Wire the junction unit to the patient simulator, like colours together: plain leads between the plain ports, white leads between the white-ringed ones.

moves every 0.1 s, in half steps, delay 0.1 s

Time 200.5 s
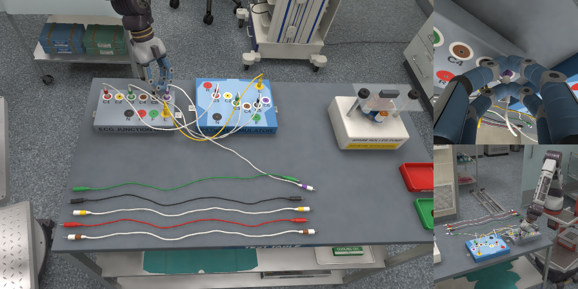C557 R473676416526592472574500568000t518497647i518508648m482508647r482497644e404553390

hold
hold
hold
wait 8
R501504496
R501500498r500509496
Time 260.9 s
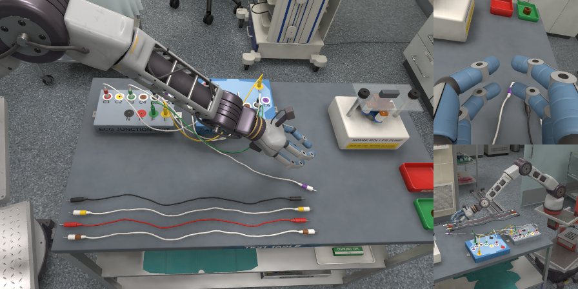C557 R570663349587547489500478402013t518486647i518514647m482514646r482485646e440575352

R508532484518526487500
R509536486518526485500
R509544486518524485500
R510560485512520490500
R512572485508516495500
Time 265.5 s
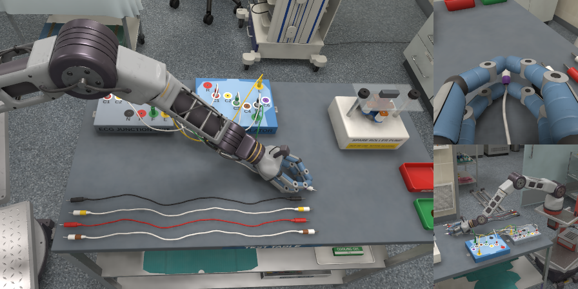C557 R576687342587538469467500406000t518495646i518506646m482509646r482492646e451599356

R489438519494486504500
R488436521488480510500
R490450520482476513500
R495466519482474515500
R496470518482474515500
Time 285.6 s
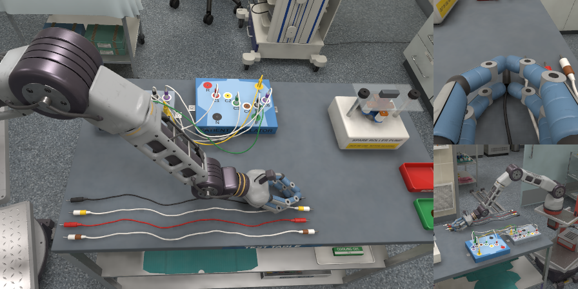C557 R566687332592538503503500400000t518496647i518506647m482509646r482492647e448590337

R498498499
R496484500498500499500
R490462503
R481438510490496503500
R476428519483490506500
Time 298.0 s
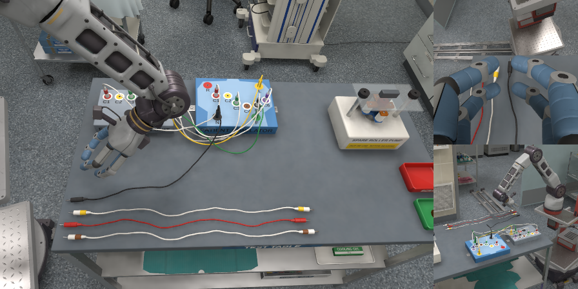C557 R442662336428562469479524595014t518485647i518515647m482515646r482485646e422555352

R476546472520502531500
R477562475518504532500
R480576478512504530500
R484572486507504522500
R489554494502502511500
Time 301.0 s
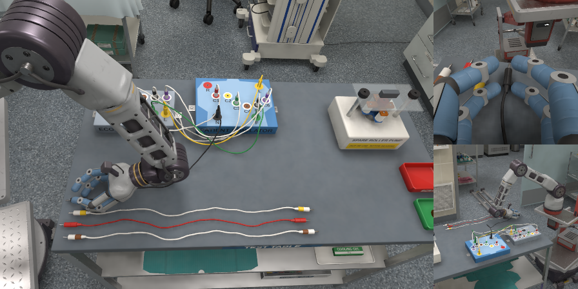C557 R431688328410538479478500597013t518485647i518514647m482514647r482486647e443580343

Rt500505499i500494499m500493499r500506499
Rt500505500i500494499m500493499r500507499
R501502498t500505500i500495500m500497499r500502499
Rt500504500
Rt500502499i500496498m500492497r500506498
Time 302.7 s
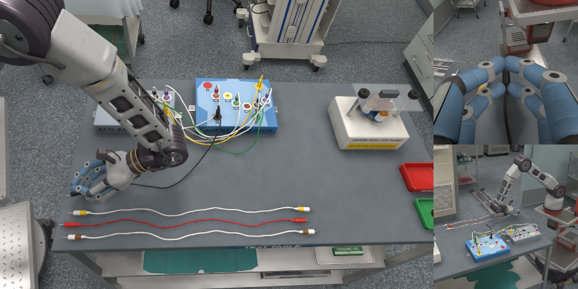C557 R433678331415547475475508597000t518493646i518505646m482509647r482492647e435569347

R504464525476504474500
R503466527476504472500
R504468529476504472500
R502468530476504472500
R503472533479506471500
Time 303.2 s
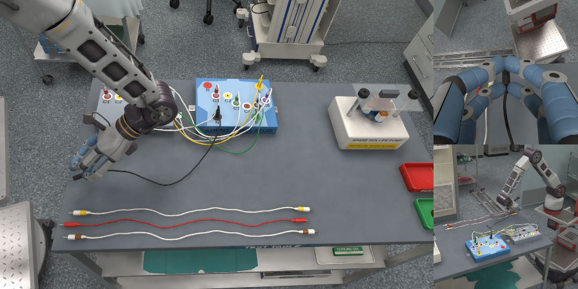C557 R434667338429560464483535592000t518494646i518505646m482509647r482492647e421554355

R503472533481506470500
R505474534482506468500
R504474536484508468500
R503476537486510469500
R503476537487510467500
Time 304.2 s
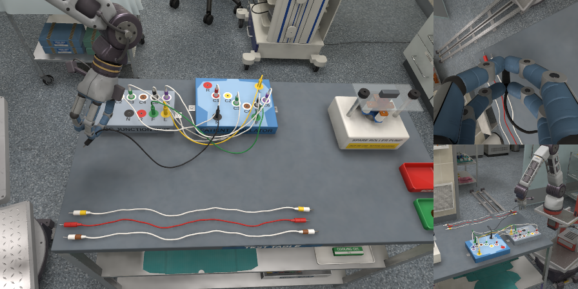C557 R438654358466581453528557577000t518494646i518505646m482509647r482492647e394538363

R508480541497514467500
R510482542500516466500
R510482542502518467500
R512482543504518467500
R512482543505518470500
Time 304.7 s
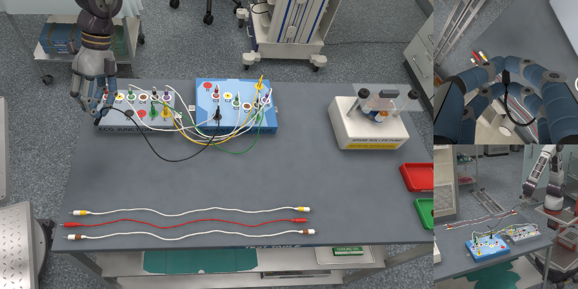C557 R440649370487588455556544570000t518494646i518505646m482509647r482492647e383534363

R511484545507518470500
R513486545507520469500
R515488546509522471500
R517490547510522472500
R518494549512522473500
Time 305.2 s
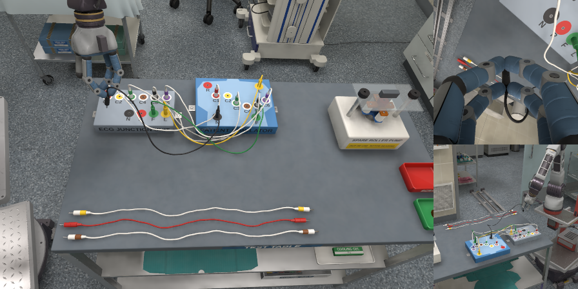C557 R444645383505592462578520559000t518494646i518505646m482509647r482492647e376532363

R517500551513524475500
R521514548512528479500
R519528546511530481500
R517554540504526489500
R513578533499520497500
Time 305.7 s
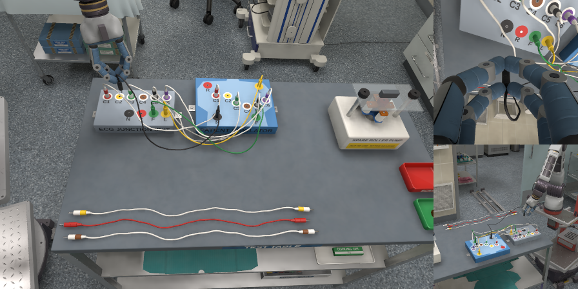C557 R450647396517594469592496539000t518494646i518505646m482509647r482492647e378534368

R511580521496512505500
R504560508495504509500
R501536503496500505500
hold
hold
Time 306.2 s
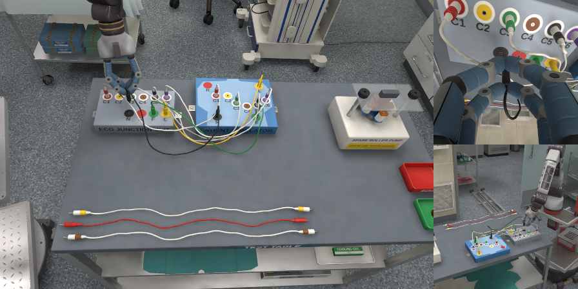C557 R452664401512593464596499530000t518494646i518505646m482509647r482492647e391541379

hold
R500500500
hold
hold
R500502500
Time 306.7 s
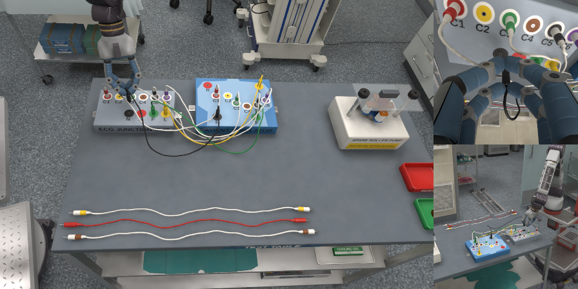C557 R452664401512593465595499530000t518494646i518505646m482509647r482492647e391541379

R502504501497500501500
R504506501
R503506503498500499500
R500508500498500499500
R497508497
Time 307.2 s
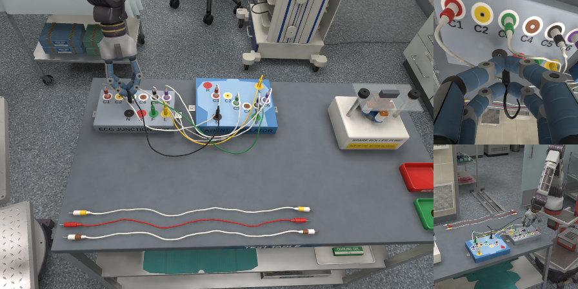C557 R452665401512592463596500530000t518494646i518505646m482509647r482492647e392542381

R495508496
R495508496
R496508494
R496508494
R497508497
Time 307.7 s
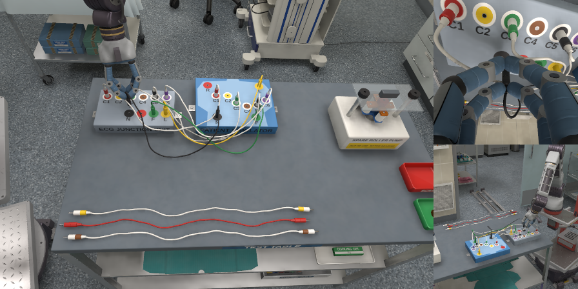C557 R451668400512592463595500530000t518494646i518505646m482509647r482492647e392543381

R497508497
R496508494
R496508494
R497506497
R498504499
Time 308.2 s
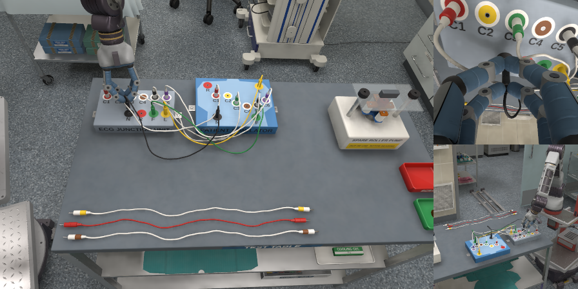C557 R450670399512592463596500530000t518494646i518505646m482509647r482492647e393543381

R500504500
R500504500
R500506500
R500506500
R500506500
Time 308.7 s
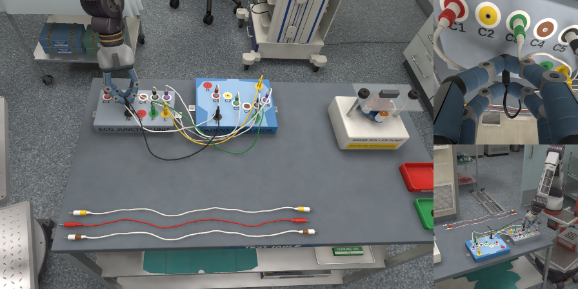C557 R450671399512592463595500530000t518494646i518505646m482509647r482492647e393543382

R500506500
R500506500
R498506499
R498506499
R500506500
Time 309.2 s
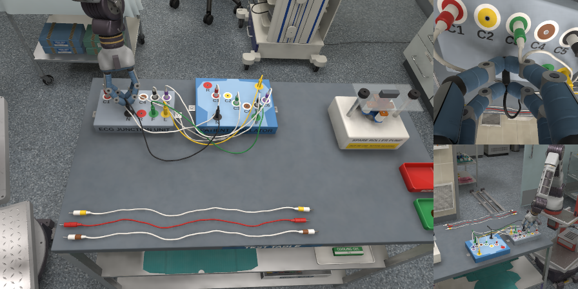C557 R450672399512592463595500530000t518494646i518505646m482509647r482492647e394544382

hold
R500506500
R500508500
R500508500
hold
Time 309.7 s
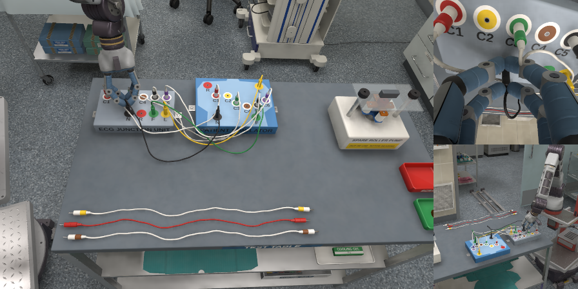C557 R450673399512592463595500530000t518494646i518505646m482509647r482492647e394544383

R500500500
hold
hold
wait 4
R500506500
R500510500
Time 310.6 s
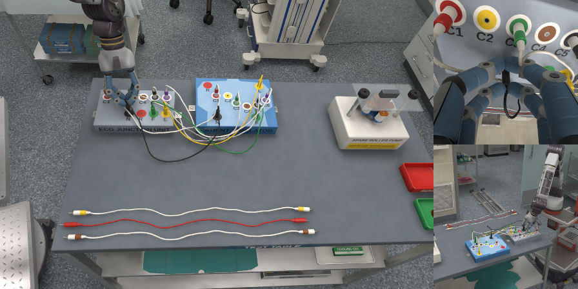C557 R450673399512592463595500530000t518494646i518505646m482509647r482492646e394544383

R500512500
R498512499
R498514499
R500516500t500504498i500494497m500489495r500509496
R500516500m500490496
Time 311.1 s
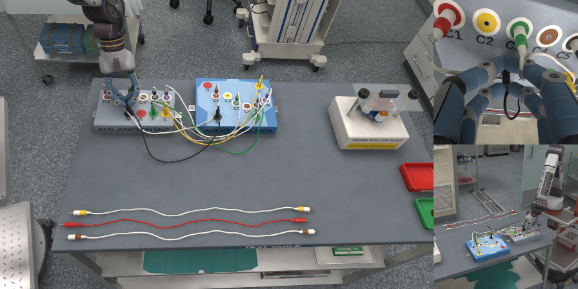C557 R450675399512592462596500530000t518494646i518505646m482509647r482492646e395545383

R501518498r500510497
R501522498r500510497
R501518498
hold
hold
R500500500500500500500
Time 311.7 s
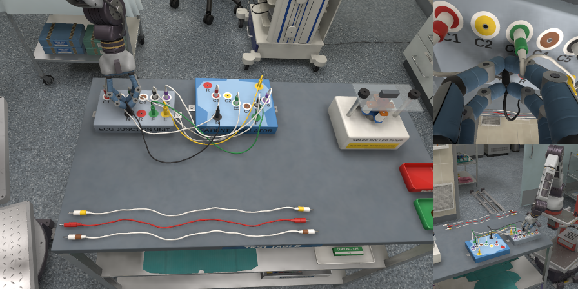C557 R450676399512592462596500530000t518493646i518505646m482509646r482492646e396546384

hold
Ri500493497m500489496r500511496
Rt500506498i500491496m500488495r500512495
Rt500507497i500490495m500486494r500513494
R500500500500500500500i500489495m500485494r500515494
Rt500507496i500488494m500485493
hold
Rt500507497r500515493
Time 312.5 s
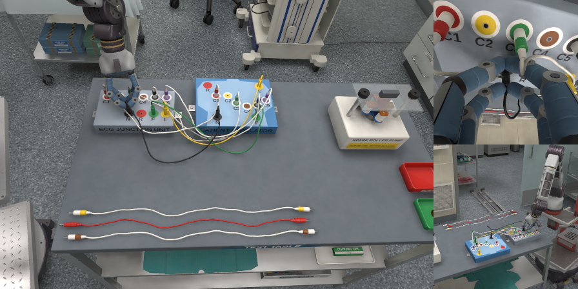C557 R450676399512591462596500529000t518494645i518505646m482509647r482492647e396545384

R500500500
hold
Rm500485493
hold
Ri500489495
Rt500504498i500494497m500490495r500510495
Rt500497500i500502500m500499498r500501498
Rt500492501i500508501m500505500r500494500
Ri500509501m500506500r500494500
Ri500509501r500494500
Ri500507501r500497500
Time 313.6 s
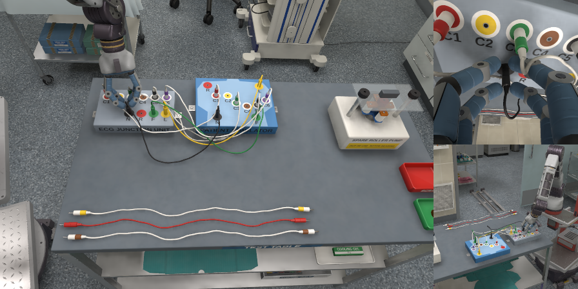C557 R450676399512592462596500529010t518487647i518512646m482513647r482487646e396545384

Rt500499500m500501500r500499500
R499498502
R495480509506496496500i500501500
R490460515509492493500i500499500
R484438509505482498500
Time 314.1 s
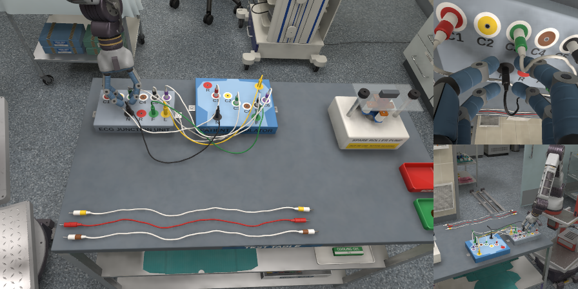C557 R449673400515592465595497531017t518485647i518518647m482515647r482485646e394544383

R482428496500474506500i500497499
R482434474494472515500i500496499
R484452456490472522500
R487470444488476526500
R489482438488480527500
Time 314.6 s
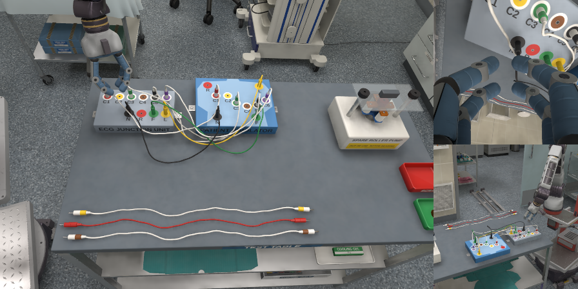C557 R445657394513593465585509553013t518485647i518515646m482515647r482485646e382536373

R491490437488484532500
R491492437490486533500
R493496438494486534500
R496496437496486533500
R498498437498488533500
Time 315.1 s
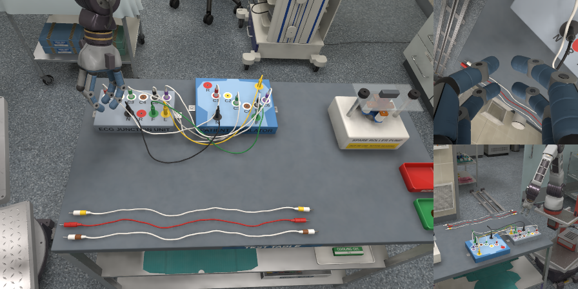C557 R442654377491590457569536563013t518485647i518514646m482515647r482485646e385536367

R495500438502490535500
R497500439504492536500
R499500440506492534500
R498502442511494534500
R499502440513496533500
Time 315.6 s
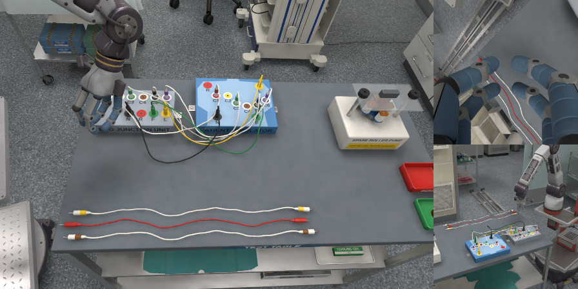C557 R441654361469585458550552569013t518485647i518514646m482515647r482485646e394538363

R499502440515496533500
R501504441518496532500
R500506442519498528500
R501508445522500527500
R501512447524500526500
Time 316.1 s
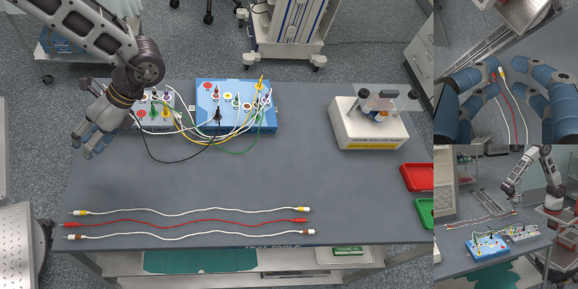C557 R440655343443577471530552580013t518485647i518514646m482515647r482485646e405543354

R500514449524500526500
R499518451525500524500
R500522453528500523500
R499524457528500521500
R499528461528500521500
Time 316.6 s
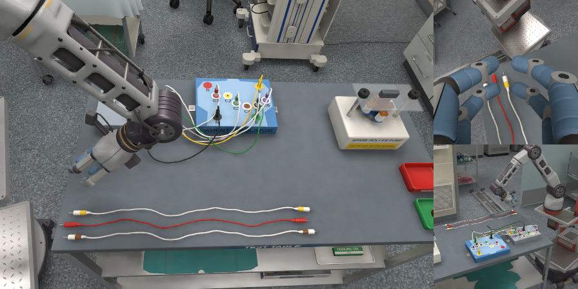C557 R439660330426566490519536591013t518485647i518514646m482515647r482485646e417551343

R498532465531500520500
R499534468532502518500
R498536471530502517500
R497542473530500517500
R495560475527502519500
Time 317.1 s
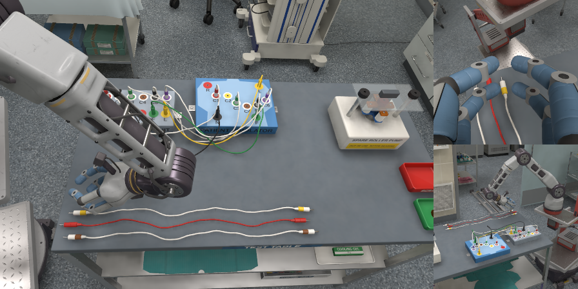C557 R438668322414551507515512598013t518485647i518514646m482515647r482485646e429564331

R493576478523504519500
R494570487513504516500
R495552496505502510500
R496528499
hold
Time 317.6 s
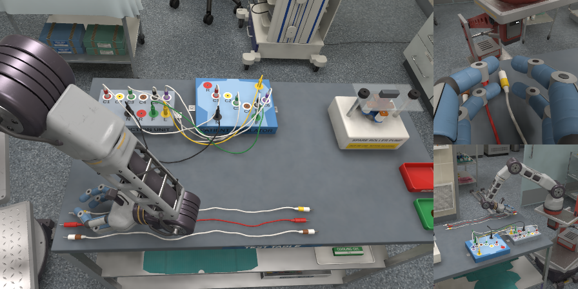C557 R437685318408537516517500598013t518485647i518514646m482515647r482485646e441583323

hold
R502500501
R500500500
R496500500
R491498501
R490498503500498500500
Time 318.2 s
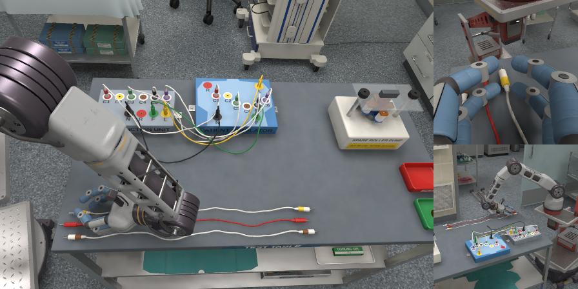C557 R436685318409537516517500598013t518485647i518514646m482515647r482485646e442583323

R493504502
R497510501
R500512500
R502510501
R500510500
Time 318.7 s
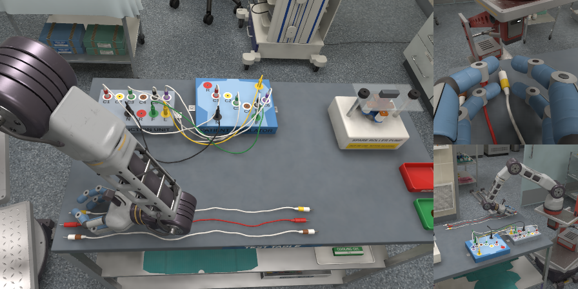C557 R435686318408537515516500599013t518485647i518514646m482515647r482485646e442584323

R500512500
R500512500
R500500500
Rm500499500
hold
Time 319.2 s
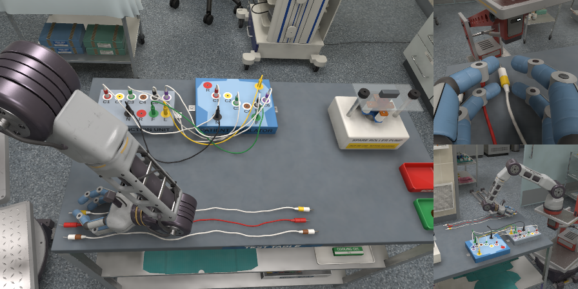C557 R435688318408537515516500599013t518485647i518514646m482515647r482485646e443585323

hold
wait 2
Rt500502500i500499500m500498500r500501500
Rt500505500i500496500m500495500r500504500
Rt500505500i500496500
Rt500505500i500495500m500495500r500505500
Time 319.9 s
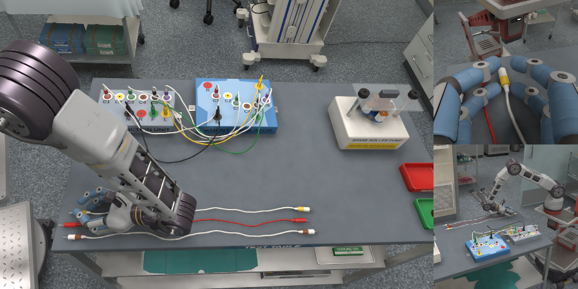C557 R435688318408537515516500599008t518489647i518512646m482513647r482487646e442585323

Rt500505500i500495500m500494500r500505500
Rt500505500i500495500m500494500r500505500
Rt500505500i500495500m500499499r500501500
R500502500t500505500i500495500r500500499
Rt500506499i500494499r500500499
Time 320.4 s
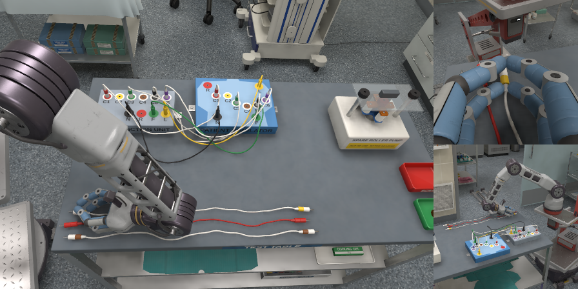C557 R435688318408537515516500599000t518495647i518508647m482510647r482490647e442585323

Rt500505499i500492499
Rt500506497i500492496m500493498r500507498
Rt500509495i500486493m500488496r500512496
Rt500512494i500483491m500484494r500516494
Rt500512494
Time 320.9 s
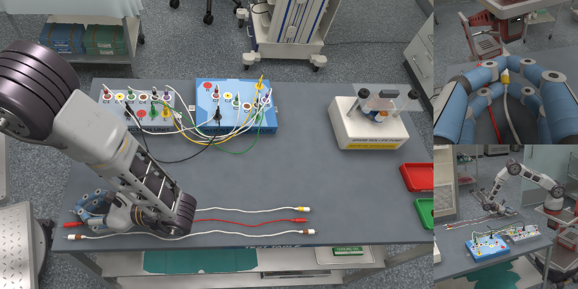C557 R435688318408537515516500599000t518496647i518507648m482509647r482491647e443585323

hold
hold
hold
hold
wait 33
R504484501500500496500
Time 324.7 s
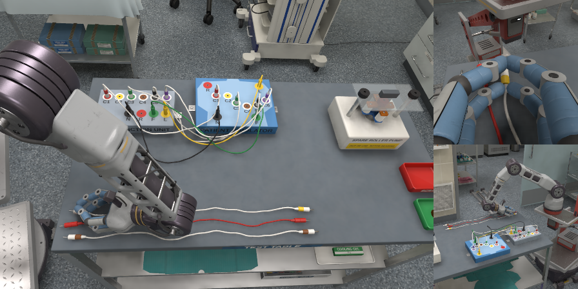C557 R435688318408537515516500599000t518496647i518507648m482508647r482491647e443585323

R507464505496498492500
R508442518488496487500m500486493
R510432529478496485500
R508438535471498485500
R506456534466502487500
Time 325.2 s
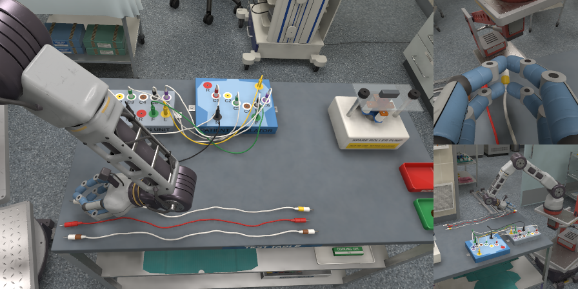C557 R437675323413548508514510598000t518496647i518507648m482508647r482491647e436572329

R502464535466502487500
R501468539467502486500
R499468542467502486500
R501472543468504484500
R500474545468504482500
